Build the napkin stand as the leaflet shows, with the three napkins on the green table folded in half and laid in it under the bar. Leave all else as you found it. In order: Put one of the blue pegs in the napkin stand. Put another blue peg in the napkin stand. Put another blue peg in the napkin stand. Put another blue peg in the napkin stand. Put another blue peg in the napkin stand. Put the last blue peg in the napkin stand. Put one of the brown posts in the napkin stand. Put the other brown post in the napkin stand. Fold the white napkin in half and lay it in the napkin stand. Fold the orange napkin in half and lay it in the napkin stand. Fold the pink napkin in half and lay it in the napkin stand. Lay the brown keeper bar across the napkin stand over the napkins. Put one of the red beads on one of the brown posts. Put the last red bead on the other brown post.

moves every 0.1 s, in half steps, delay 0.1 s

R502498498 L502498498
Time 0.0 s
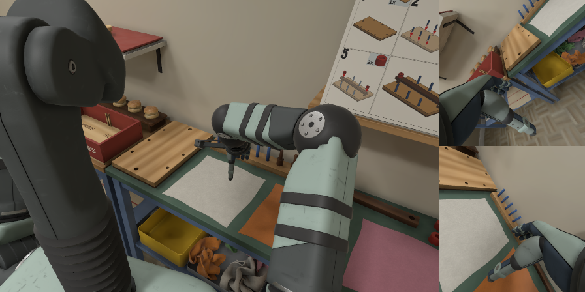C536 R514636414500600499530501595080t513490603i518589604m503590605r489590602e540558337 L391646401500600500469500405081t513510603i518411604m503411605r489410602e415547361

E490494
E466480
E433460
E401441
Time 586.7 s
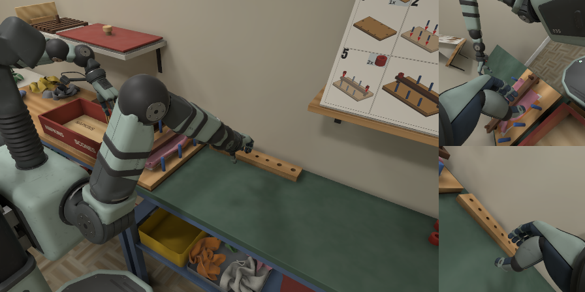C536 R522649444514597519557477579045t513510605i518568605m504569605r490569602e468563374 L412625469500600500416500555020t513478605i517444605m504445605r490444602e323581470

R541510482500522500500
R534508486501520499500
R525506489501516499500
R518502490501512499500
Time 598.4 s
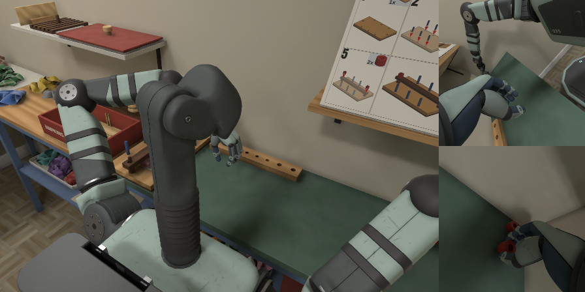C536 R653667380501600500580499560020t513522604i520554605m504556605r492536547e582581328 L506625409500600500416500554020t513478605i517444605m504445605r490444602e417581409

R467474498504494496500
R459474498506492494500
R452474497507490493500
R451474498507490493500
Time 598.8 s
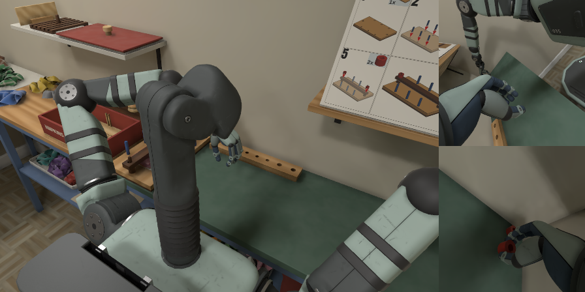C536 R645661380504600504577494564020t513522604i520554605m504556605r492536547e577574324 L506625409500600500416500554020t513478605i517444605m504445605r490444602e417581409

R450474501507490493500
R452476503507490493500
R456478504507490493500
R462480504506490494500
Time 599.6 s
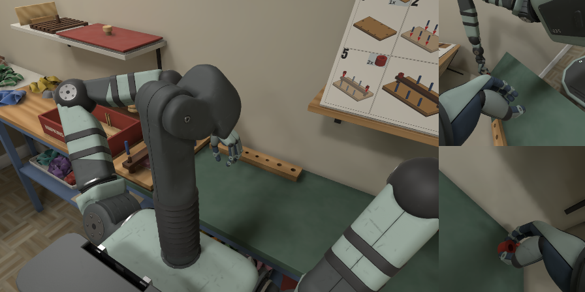C536 R628652382513598514566481572020t513522604i520554605m504556605r492536547e567566317 L506625409500600500416500554020t513478605i517444605m504445605r490444602e417581409

R486492500501498499500
hold
hold
Rt501523492i498489497m501488495r500501500
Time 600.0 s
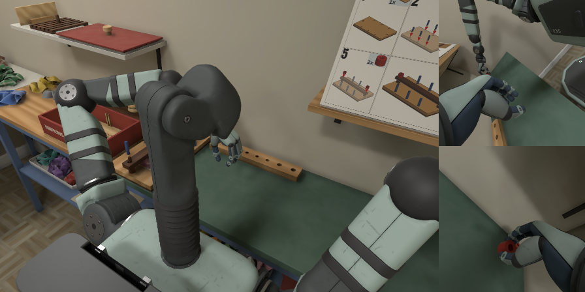C536 R626651382513598515565480573020t513522604i520554605m504556605r492536547e566565317 L506625409500600500416500554020t513478605i517444605m504445605r490444602e417581409

hold
hold
B500505500
B500513500
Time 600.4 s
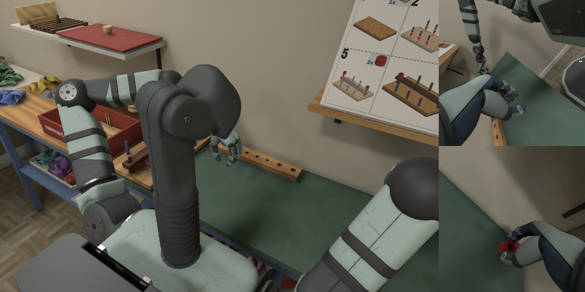C536 R626651382513598515565480573020t512522604i520554605m506556605r492537547e565565317 L506625409500600500416500554020t513478605i517444605m504445605r490444602e416581409

B500521500
B499530500
B499538499
B500545499
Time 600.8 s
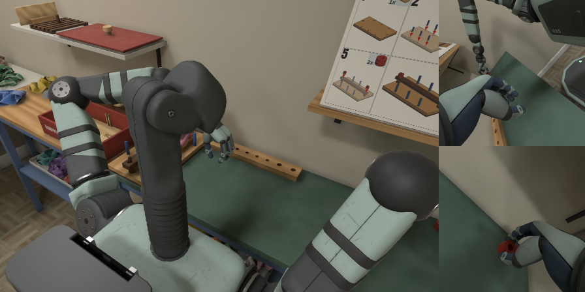C536 R617652388513598515565480573020t512522604i520554605m506556605r492537547e554565323 L497625414500600500416500554020t513478605i517444605m504445605r490444602e406581416

B500551499
Rt503523492m499488495 B499556499
B499561499
B499565499
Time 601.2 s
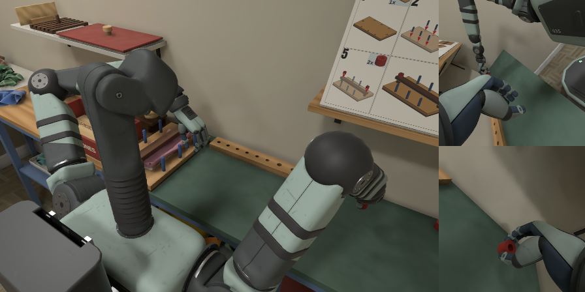C536 R598652400513598515565480573020t512522604i520554605m506556605r492537547e533565336 L478625427500600500416500555020t513478605i517444605m504445605r490444602e385581429

B499567499
B499569499
B499568499
B499567499
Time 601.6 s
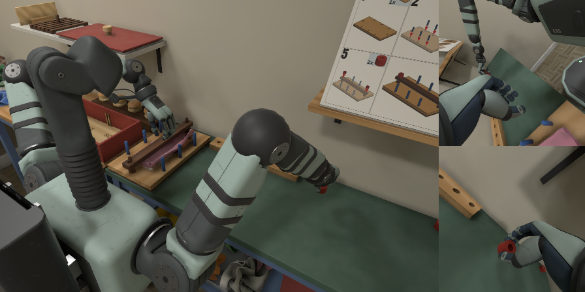C536 R572651415513598515566480573020t513522604i520554605m506556605r492537547e508565352 L452625443500600500416500555020t513478605i517444605m504445605r490444602e360581446

B499565499
B499562499
B499557499
B500551499
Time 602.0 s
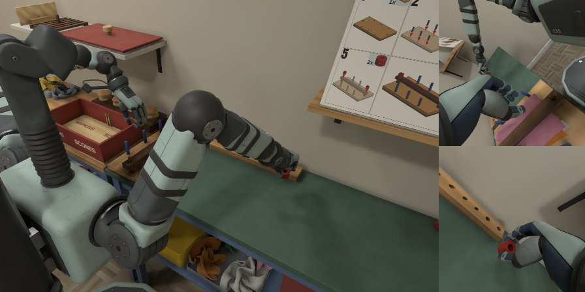C536 R548651430514598515566480573020t513522604i520554605m506556605r492537547e485565367 L428625458500600499417500555020t513478605i517444605m504445605r490444602e337581461

B500545500
B499538500
B499530499
B500522499
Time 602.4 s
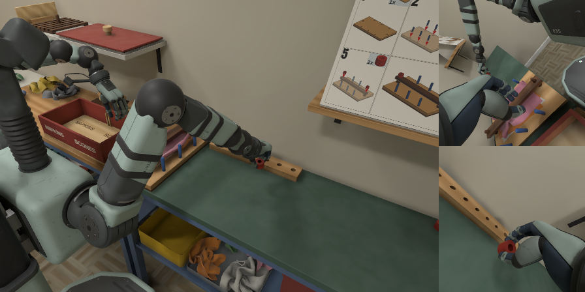C536 R532651440514598515566480572020t513522604i520554605m506556605r492537547e470565376 L412625469500600499417501555020t513478605i517444605m504445605r490444602e323581470

B500514500
hold
hold
hold
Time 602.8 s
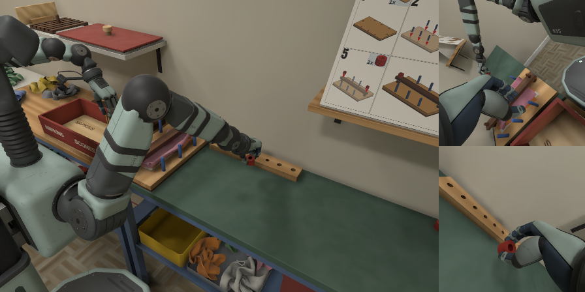C536 R528651443514598515566480572020t513522604i520554605m506556605r492537547e467565378 L408625471500600499417501555020t513478605i517444605m504445605r490444602e320581472

hold
Rt504523492
hold
hold
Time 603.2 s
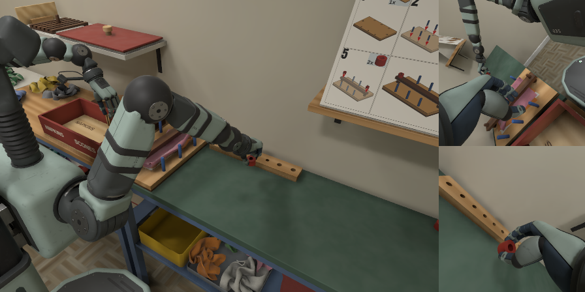C536 R529651443514598515566480572020t514522604i520554606m506556605r492537547e467565378 L409625471500600500417500555020t513478605i517444605m504445605r490444602e320581472

hold
R494496503500498500500
R487494510500496500500
R480492520499494501500
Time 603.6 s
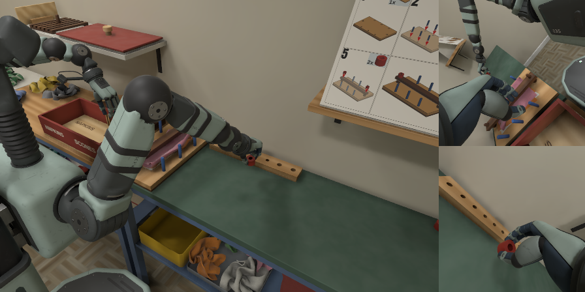C536 R528651443513598515565480573020t514522604i520554606m506556605r492537547e467565378 L409625471500600500417500555020t513478605i517444605m504445605r490444602e320581472

R475492526499494501500
R471490530499492501500t501523492
R465486536496490501500
R458484543496488501500
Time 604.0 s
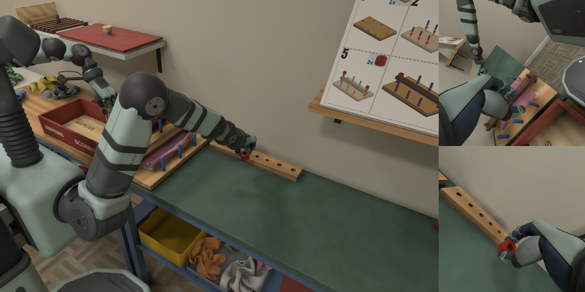C536 R522649450511598514561482577020t514522604i520554606m506556605r492537547e463564381 L409625471500600500417500555020t513478605i517444605m504445605r490444602e320581472

R451482550497486503500
R450482551497486503500
R452482551496484501500
R452484551494484503500
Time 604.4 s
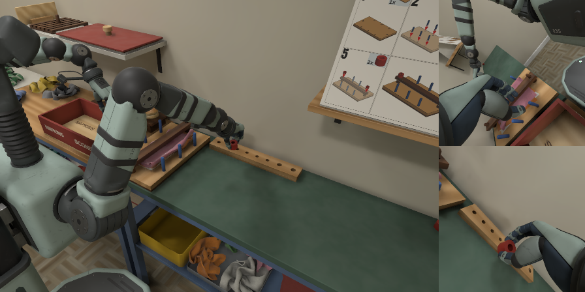C536 R512646461508599512553485583020t514522604i520554606m506556605r492537547e459564386 L409625471500600500417500555020t513478605i517444605m504445605r490444602e320581472

R451484550496486504500
R450484551497486503500
R451486553497488503500
R450490554496488501500
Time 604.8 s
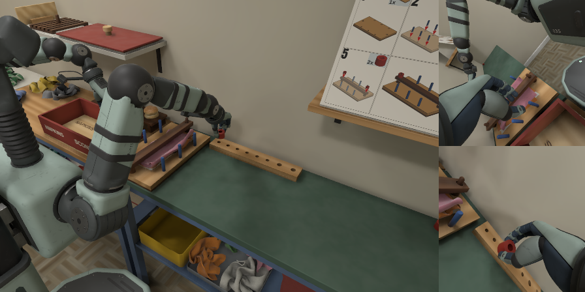C536 R501643473505599509544489589020t514522604i520554606m506556605r492537547e455565392 L409625471500600500417500555020t513478605i517444605m504445605r490444602e320581472

R448492556496488501500
R448494556496488501500
R450496554496490501500
R451496553496490501500
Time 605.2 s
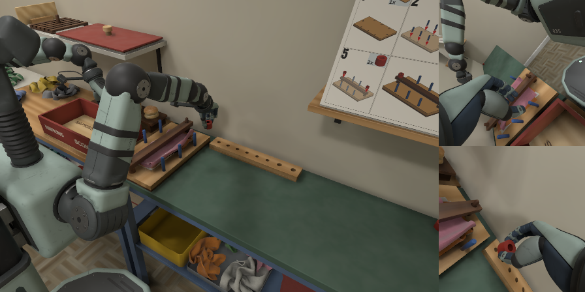C536 R490641485503600506536493593020t514522604i520554606m506556605r492537547e452567400 L409625471500600500417500555020t513478605i517444605m504445605r490444602e320581472

R451496556497490503500
R452496554497490503500
R457498550496490501500t500522492
R461498543497492500500
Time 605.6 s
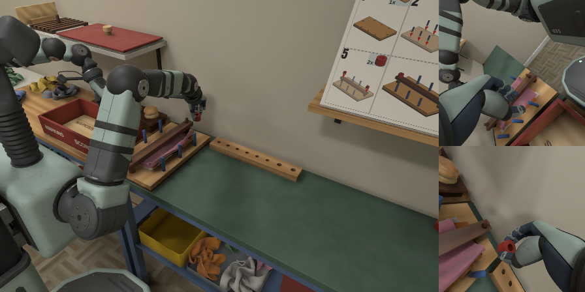C536 R479641498501600503528497596020t514522604i520554606m506556605r492537547e449572408 L409625471500600500417500555020t513478605i517444605m504445605r490444602e320581472

R465498538499494501500
R472500531499496501500
R479502524499496501500
R483500520
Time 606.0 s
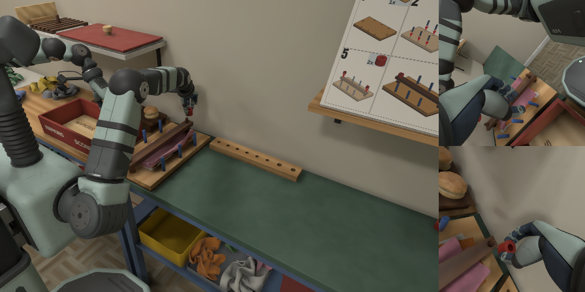C536 R472641506500600500524500597020t513522604i520554606m506556605r492537547e448576414 L408625471500600500417500555020t513478605i517444605m504445605r490444602e320581472

R489500514
hold
R499498499
hold
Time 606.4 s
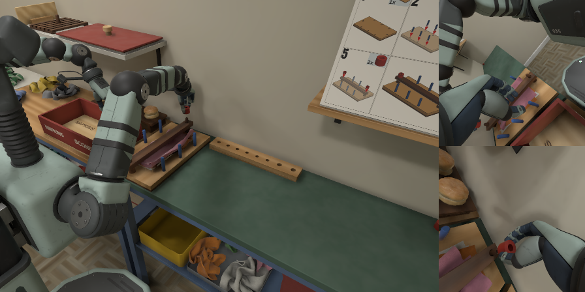C536 R469642509500600500524500597020t513522604i520554606m506556605r492537547e447578415 L409625471500600500417500555020t513478605i517444605m504445605r490444602e320581472

hold
hold
Rt503523493
R503498494
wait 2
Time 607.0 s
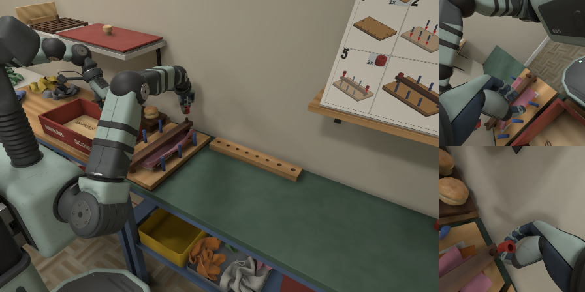C536 R470641509500600500524500597020t513522605i520554606m506556605r492537547e447578415 L409625471500600500417500555020t513478605i517444605m504445605r490444602e320581472

hold
R501504499
R503508500
R504512499500500503500
R504514499501500504500
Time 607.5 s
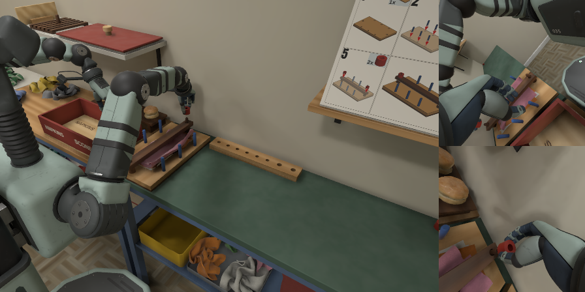C536 R470643509500600500524500597020t513522605i520554606m506556605r492537547e448578416 L408625471500600500417500555020t513478605i517444605m504445605r490444602e320581472

R503516500503500503500
R503516500503500503500
R501512499
R500508497
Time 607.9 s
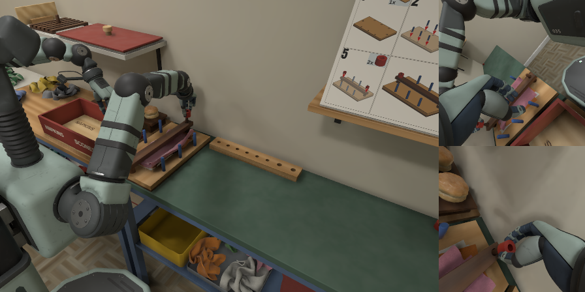C536 R471647510497600502524499597020t513522605i520554606m506556605r492537547e450580416 L409625471500600500417500555020t513478605i517444605m504445605r490444602e320581472

hold
hold
hold
R500500497
R500502497
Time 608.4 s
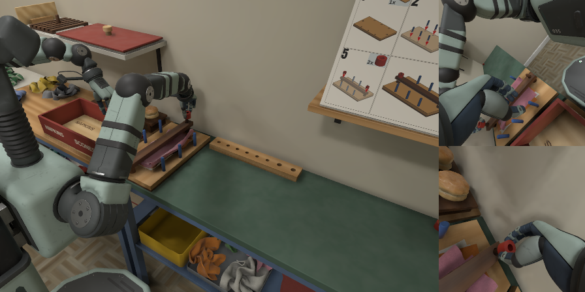C536 R470648510497600502524499597020t513522605i520554606m506556605r492537547e450580416 L409625471500600500417500555020t513478605i517444605m504445605r490444602e320581472

hold
R503502497
R503504497
R500504497
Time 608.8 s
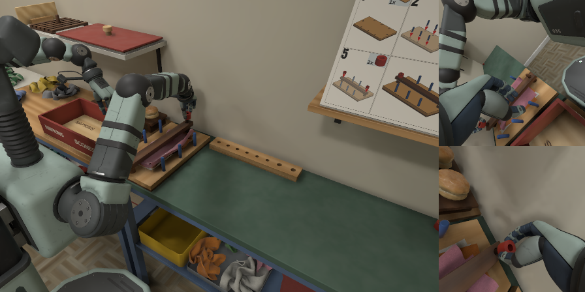C536 R471648510497600502524499597020t513522605i520554606m506556605r492537547e450580417 L408625471500600500417500555020t513478605i517444605m504445605r490444602e320581472

R500504497
R500504497
hold
R500504497
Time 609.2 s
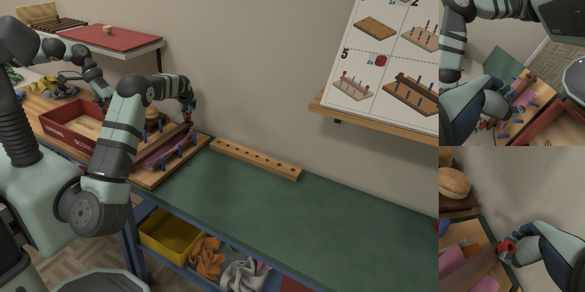C536 R470649510497600502524499597020t513522605i520554606m506556605r492537547e450580417 L409625471500600500417500555020t513478605i517444605m504445605r490444602e320581472

R501506499
R501508499
R500508497
R500508497
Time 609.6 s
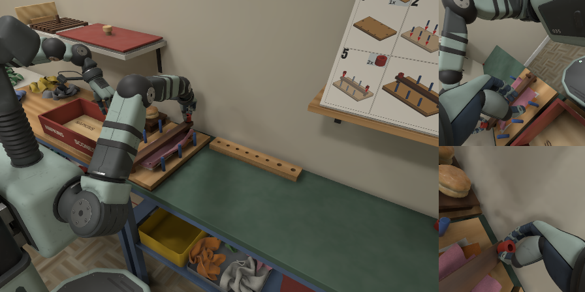C536 R470651510497600502524499597020t513522605i520554606m506556605r492537547e450581417 L409625471500600500417500555020t513478605i517444605m504445605r490444602e320581472

R500506497
R500506497
R501506496
R501504496
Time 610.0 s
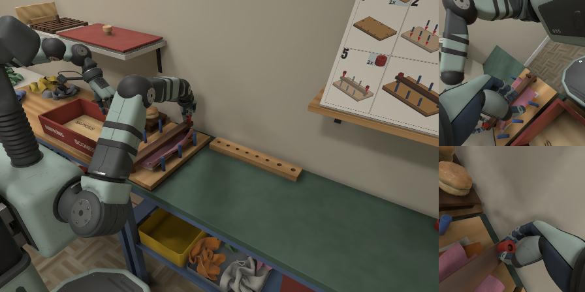C536 R470653510497600502524499597020t513522605i520554606m506556605r492537547e450581418 L409625471500600500417500555020t513478605i517444605m504445605r490444602e320581472

R501504499
R501506499
hold
R501500499
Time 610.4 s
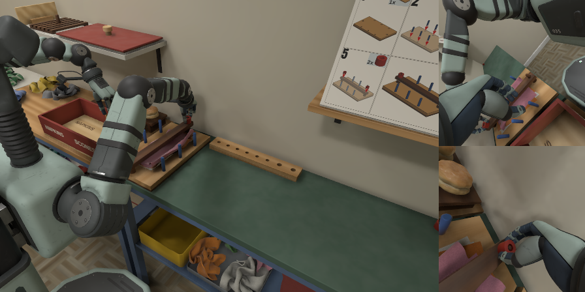C536 R470653510497600502524499597020t514522605i520554606m506556605r492537547e450582418 L408625471500600500417500555020t513478605i517444605m504445605r490444602e320581472

hold
hold
R500500497t501523492
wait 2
R501502496
R501506496
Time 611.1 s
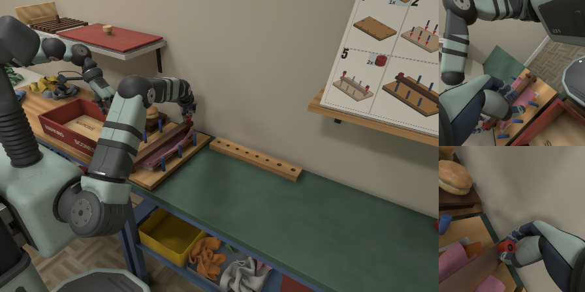C536 R470653510497600502524499597020t513522605i520554606m506556605r492537547e450582418 L408625471500600500417500555020t513478605i517444605m504445605r490444602e320581472

R501508499
R501510499
R500512497
R503514497
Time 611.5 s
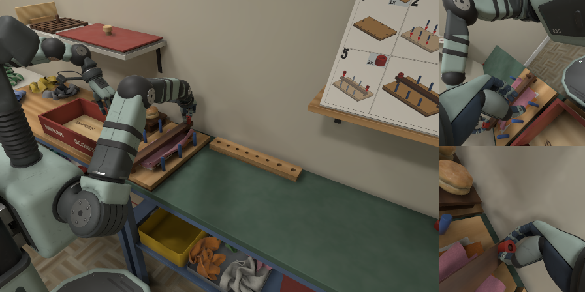C536 R470654510497600502524499597020t513522605i520554605m506555605r492537547e450582418 L408625471500600500417500555020t513478605i517444605m504445605r490444602e320581472

R503514497
hold
R503516497
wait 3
R501498499t500515496i499493498m500493498
